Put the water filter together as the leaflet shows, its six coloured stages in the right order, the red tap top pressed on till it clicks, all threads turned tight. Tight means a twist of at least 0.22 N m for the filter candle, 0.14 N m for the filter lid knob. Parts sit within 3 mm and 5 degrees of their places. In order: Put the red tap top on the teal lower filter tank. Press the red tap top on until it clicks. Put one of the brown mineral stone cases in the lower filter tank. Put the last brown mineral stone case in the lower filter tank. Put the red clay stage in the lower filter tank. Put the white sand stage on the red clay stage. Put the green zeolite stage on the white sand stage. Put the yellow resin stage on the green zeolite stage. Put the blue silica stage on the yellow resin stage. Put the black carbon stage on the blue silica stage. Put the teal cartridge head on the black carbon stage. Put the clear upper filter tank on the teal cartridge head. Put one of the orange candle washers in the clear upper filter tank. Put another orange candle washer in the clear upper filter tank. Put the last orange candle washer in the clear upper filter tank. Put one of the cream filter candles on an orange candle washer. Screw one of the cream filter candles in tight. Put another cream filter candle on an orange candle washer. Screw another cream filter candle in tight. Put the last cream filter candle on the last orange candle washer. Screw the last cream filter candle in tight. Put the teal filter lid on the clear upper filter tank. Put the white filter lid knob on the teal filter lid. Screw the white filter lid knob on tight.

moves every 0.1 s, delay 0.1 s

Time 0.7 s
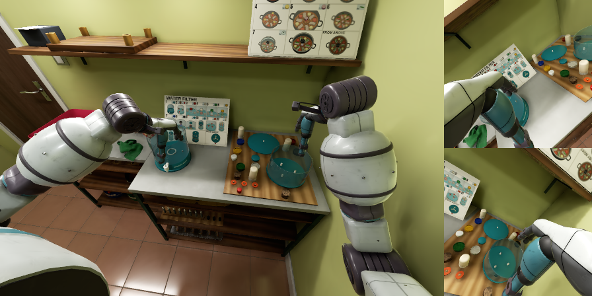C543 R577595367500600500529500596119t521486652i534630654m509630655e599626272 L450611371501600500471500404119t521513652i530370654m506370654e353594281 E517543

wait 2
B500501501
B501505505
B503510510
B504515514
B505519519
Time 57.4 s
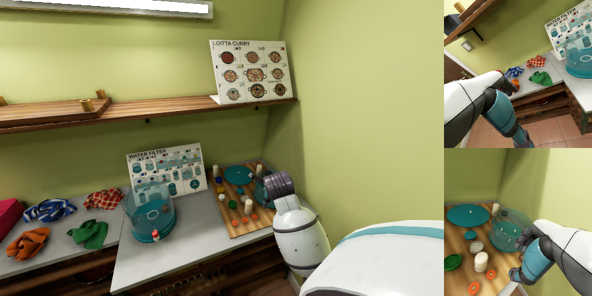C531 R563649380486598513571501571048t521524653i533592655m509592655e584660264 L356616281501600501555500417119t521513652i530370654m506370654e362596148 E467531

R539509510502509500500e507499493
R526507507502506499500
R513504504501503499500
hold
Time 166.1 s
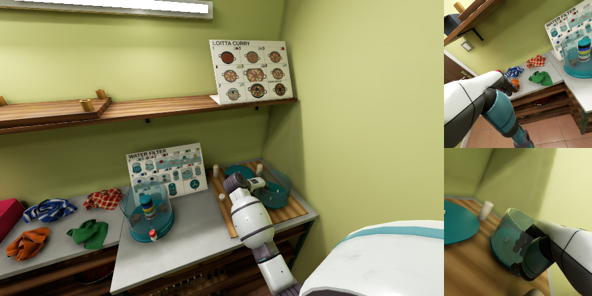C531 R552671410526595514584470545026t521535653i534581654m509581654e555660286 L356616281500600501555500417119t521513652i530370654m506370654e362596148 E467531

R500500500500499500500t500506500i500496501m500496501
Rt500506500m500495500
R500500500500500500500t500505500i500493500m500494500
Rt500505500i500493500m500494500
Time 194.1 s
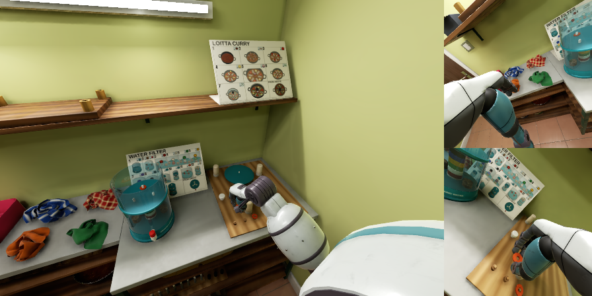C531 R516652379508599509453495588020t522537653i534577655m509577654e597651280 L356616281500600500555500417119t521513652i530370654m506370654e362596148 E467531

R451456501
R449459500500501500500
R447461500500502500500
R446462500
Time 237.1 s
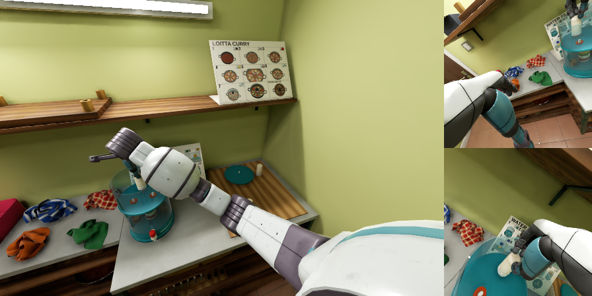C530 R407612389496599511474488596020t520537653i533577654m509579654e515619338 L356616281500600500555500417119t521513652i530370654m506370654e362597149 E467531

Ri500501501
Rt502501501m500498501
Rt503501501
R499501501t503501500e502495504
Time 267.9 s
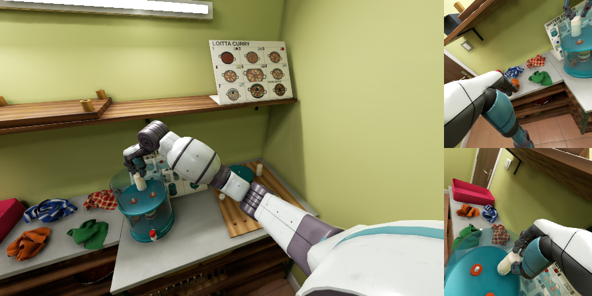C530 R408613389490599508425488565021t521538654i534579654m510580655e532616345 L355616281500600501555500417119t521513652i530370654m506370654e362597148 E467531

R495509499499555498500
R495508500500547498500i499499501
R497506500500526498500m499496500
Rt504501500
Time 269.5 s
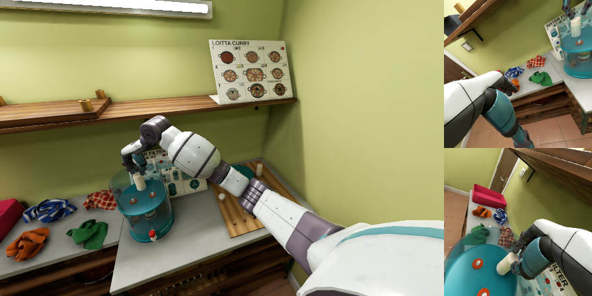C531 R408611389491599504402490515020t522538653i533578655m509578655e534608350 L356616281500600501555500417119t521513652i530370654m506370654e362596148 E467531

R501513501498486501500
R501513500
R501509499499501500500
R501509499499514499500m501500500
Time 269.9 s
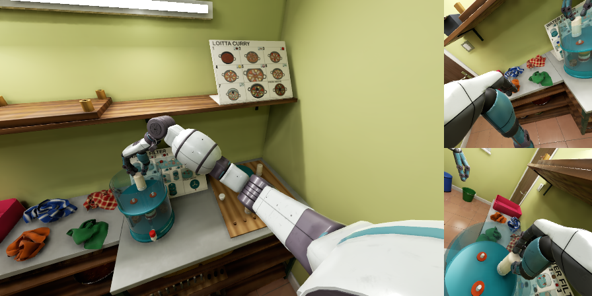C530 R407613390488599502401488503020t522538653i533578655m508578654e533608350 L355616281500600501555500417119t521513652i530370654m506370654e362597148 E467531

R502509498499531499500
R503509497499542499500
R502509497499548498500e489520484
R499508498500551498500m500495500
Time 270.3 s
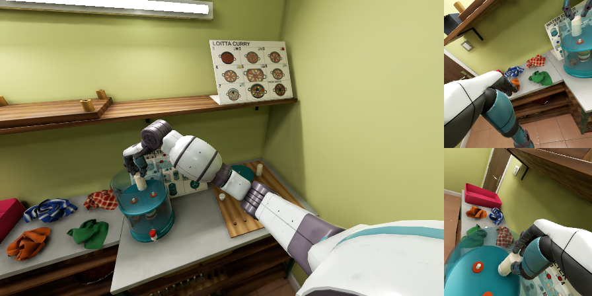C530 R408613389490599506418488555022t522538653i533578655m510583655e533615346 L356616281501600501555500417119t521513652i530370654m506370654e362597149 E467531

R497507499500554498500m499494500
R496505500500555498500t501501500i500499500m499493499
R496505501501539498500m499492498
R497504500501517498500t505503500
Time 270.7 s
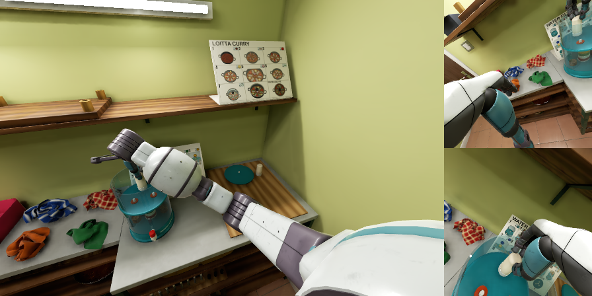C530 R407614389496599510473489596024t517535653i534578655m509580656e517618339 L356616281500600500555500417119t521513652i530370654m506370654e362597149 E467531

hold
Rt507505500m499493497
Rt508505500
R499501500501499500500t508506499
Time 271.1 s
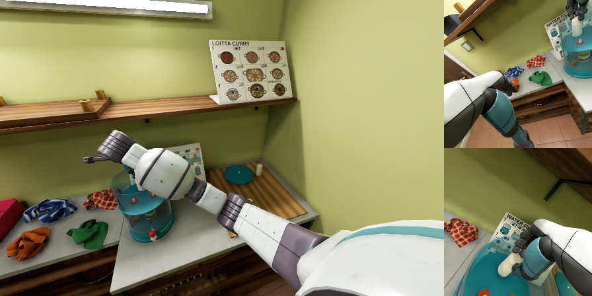C530 R407614388497599510476489597023t518535654i534578655m509579656e514618338 L355616281500600501555500417119t521513652i530370654m506370654e362597148 E467531

R499498500501496500500t508506499m500493497
R499493501500494500500t508507498m500493496
R500487501500494501500
R500489500500496501500t503505499m500498499
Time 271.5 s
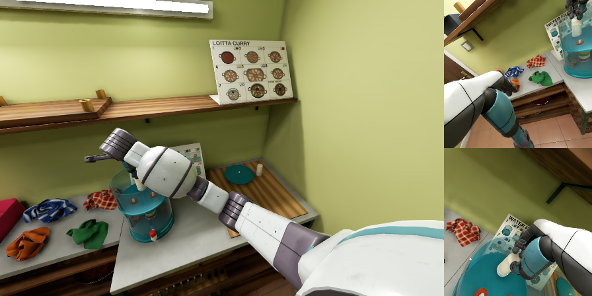C531 R407610388496599511468489594014t526541652i534578655m509573652e516616339 L356616281500600501555500417119t521513652i530370654m506370654e362596148 E467531

R501497500500498500500t497499501m500504502
Rt495497501m501505502
Rt496496501
Rt498498500m500502501
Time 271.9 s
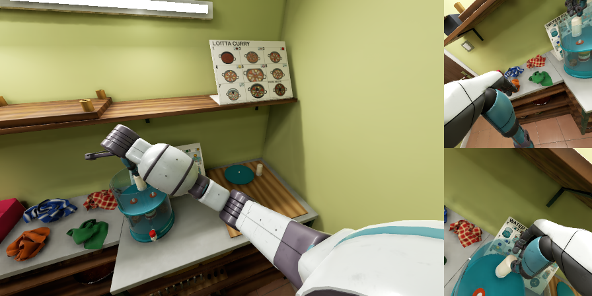C531 R407609388496599511467489594017t522539653i534578655m509577654e517616340 L356616281500600501555500417119t521513652i530370654m506370654e362596148 E467531

R500501500
hold
R500502500
hold
hold
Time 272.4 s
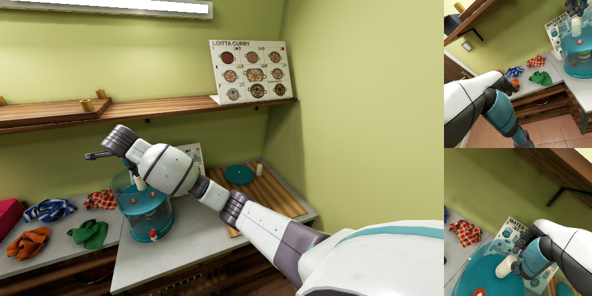C531 R407610388496599511467489594019t522538653i534578655m509578655e517616340 L356616281500600501555500417119t521513652i530370654m506370654e362596148 E467531

hold
R500500500500493499500t499499500i500501500m500501500
R500500500501485497500t499495500i500505500m500505500e513496508
R500499500502478496500t500492500i500508500m500508500
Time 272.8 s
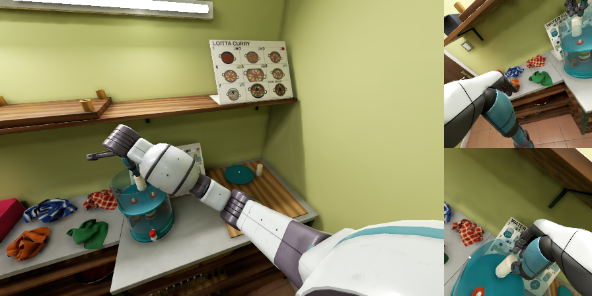C530 R407610389497599511457489589022t521537653i534579655m509579655e520615342 L356616281501600501555500417119t521513652i530370654m506370654e362596148 E467531

R500499500502472496500t500490500i500510500m500510500
R500499500502466496500t500490500i500510500m500510500
R501499500503463496500
R501499500504463496500t500496500
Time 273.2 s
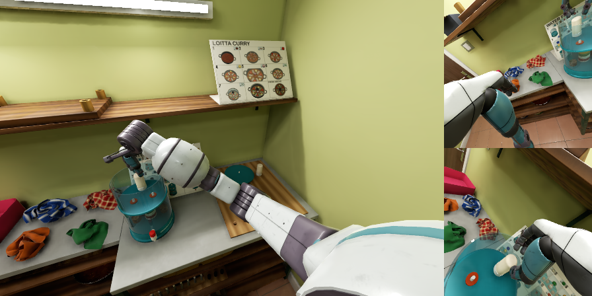C531 R407609388499599515420490559045t521526653i534591655m509591655e528612347 L356616281501600501555500417119t521513652i530370654m506370654e362596148 E467531

R501499500505462497500
R501499500505462498500
R501499500505462499500
R501498501505462500500
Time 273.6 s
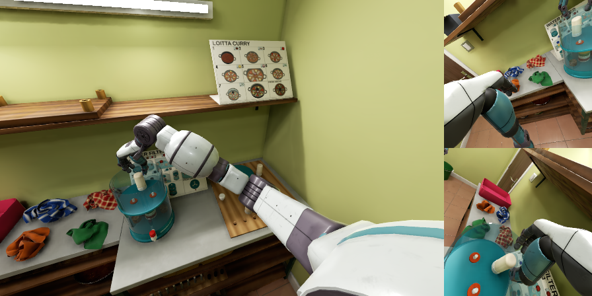C531 R407609389493597522400492505047t521524653i534592655m509592655e535606351 L356616281500600501555500417119t521513652i530370654m506370654e362596148 E467531

R501499501506463500500
R501500501505467501500
R501499500504472501500
R501499500503479501500
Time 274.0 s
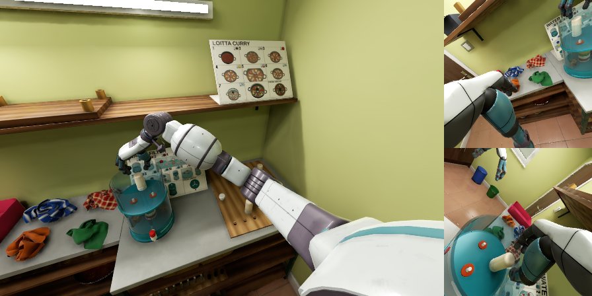C531 R407608389481595524410493457047t521524653i534592655m509592655e535602354 L356616281500600501555500417119t521513652i530370654m506370654e362596148 E467531

R500499500501486501500
R500500500500493500500
R500500500500498500500
hold
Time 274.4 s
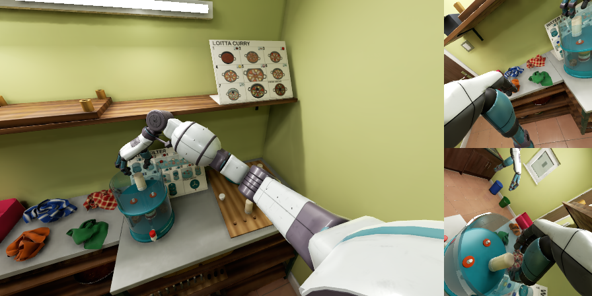C531 R407608389477595523417493445047t521524653i534592655m509592655e534600354 L356616281500600501555500417119t521513652i530370654m506370654e362596148 E467531

hold
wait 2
R499512499
R498523499
R498527499
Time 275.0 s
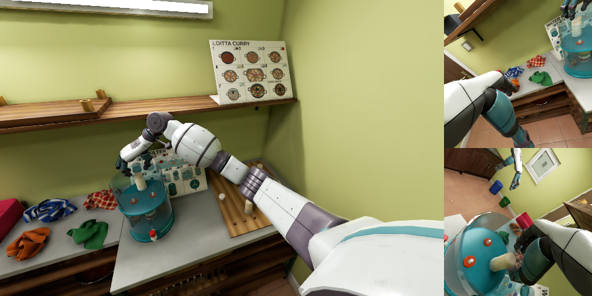C530 R407613389477595523417493445047t521524653i534592655m509592655e534603353 L356616281501600500555500417119t521513652i530370654m506370654e362596148 E467531

R499521499
R500513499
hold
hold
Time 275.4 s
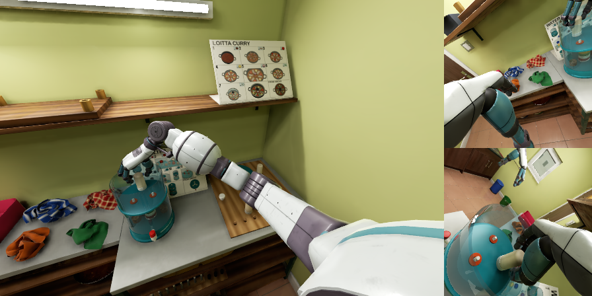C531 R407619389477595523417493445047t521524653i534592655m509592655e535605352 L356616281500600501555500417119t521513652i530370654m506370654e362596148 E467531

hold
Rt500502500i500498500m500498500
Rt500506500i500495500m500495500
Ri500495500m500495500
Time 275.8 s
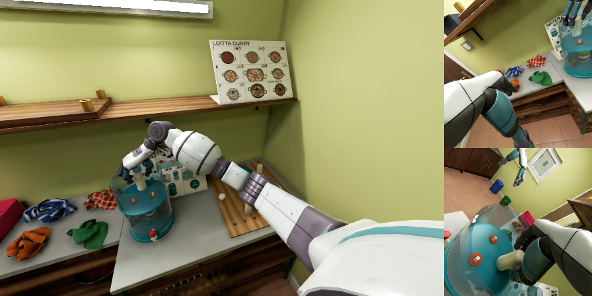C531 R407619389477595523417493445043t521526653i534590655m509590655e535605352 L356616281501600501555500417119t521513652i530370654m506370654e362596148 E467531

Ri500495500m500495500
Rt500503500i500495500m500495500
Rt500503500i500495500m500495500
Rt500503500i500499500m500495500
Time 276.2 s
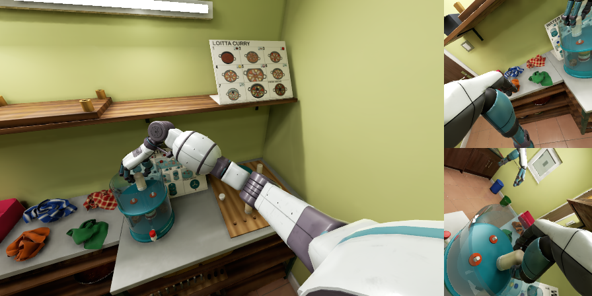C531 R407619389477595523417493445033t521531653i534584655m509584655e535605352 L356616281500600501555500417119t521513652i530370654m506370654e362596148 E467531

Rt500504499i500496499m500497499
Rt501517496i499491498m500492497
Rt503528492i498485496m499487495
R500503500t503527492m499487495
R500505500t503528492i498484496m499486495
R500506500t503529491m500485495
R500507500500501500500t504532489i498482495m500484494
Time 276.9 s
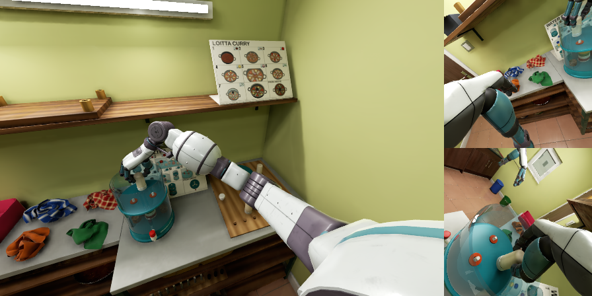C530 R406619389477594523417493445029t521533653i534583655m508582654e535606352 L356616281500600501555500417119t521513652i530370654m506370654e362597148 E467531

R500507500500507500500
R499507499500514500500
R499507499500517499500
R499506500500518499500
